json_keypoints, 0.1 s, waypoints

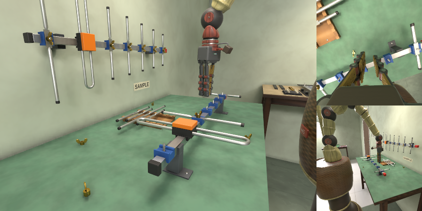R 529 -74 120, 0 -1 -100, -44 -90 1, 24. Base. Camera 427 669 246, 39 -88 -26, -92 -40 0
{"arm": {"points": [528.9, -72.4, 239.6, 539.0, -54.3, 119.4, 519.8, -93.4, 119.8]}, "base": [0.0, 0.0, 0.000]}

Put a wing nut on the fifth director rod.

{"arm": {"points": [540.4, -41.7, 225.8, 552.1, -22.8, 105.9, 530.2, -60.5, 105.7]}, "base": [0.6, 0.8, 0.000]}
